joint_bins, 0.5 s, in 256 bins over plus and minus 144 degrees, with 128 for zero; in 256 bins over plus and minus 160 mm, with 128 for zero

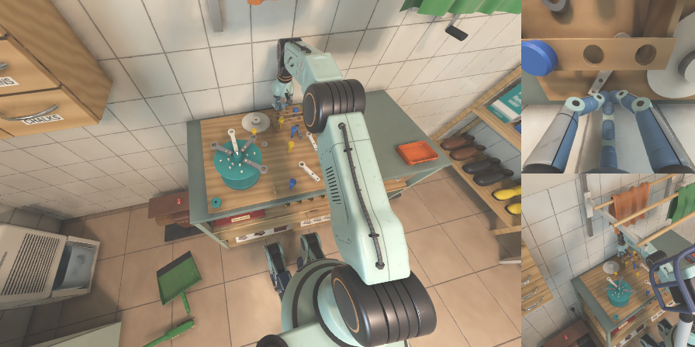R joints 5 51 41 2 68 -64, 691 -60 45, 13 0 -99, 52 85 6, 0, tips 0 -6 147, 6 5 147, -7 4 147. Torso joints 124. Base. Camera 53 194 596, 48 -12 -87, -25 -97 0

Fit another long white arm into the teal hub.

129 129 125 128 133 128 0 128 128 128 128 128 128 128 128 128 128 128 128 128
